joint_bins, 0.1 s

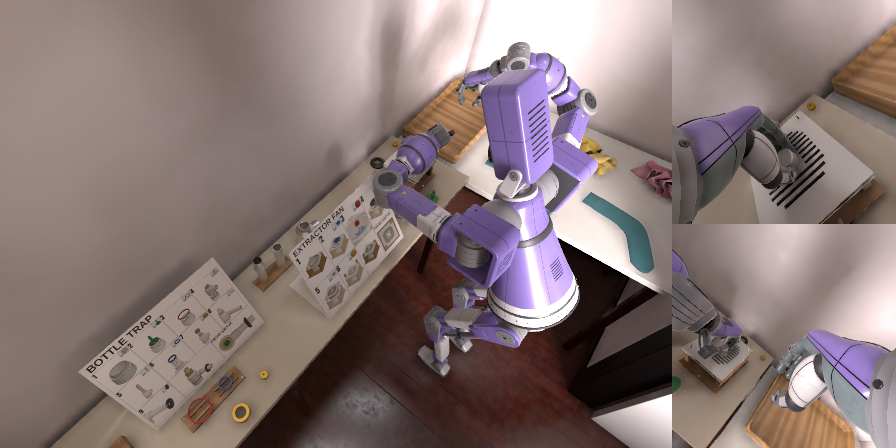R joints 120 77 -59 115 93 -87 22, 444 -300 1184, 0 0 -100, 96 30 0, 27, tips 15 26 124, 24 68 125, 6 67 125, -10 40 66. L joints 106 4 -87 92 44 -90 84, 518 -118 971, 0 0 -100, -100 4 0, 24, tips 15 -25 124, 24 -63 125, 6 -65 125, -10 -43 56. Torso joints 438. Base. Camera -111 815 2097, 43 -37 -82, -67 -74 -2

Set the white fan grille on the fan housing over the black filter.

128 128 128 128 128 128 128 72 128 128 128 128 128 128 128 128 128 128 128 128 128 128 128 128 128 128 128 69 127 138 130 129 122 130 128 122 130 128 128 128 128 128 128 128
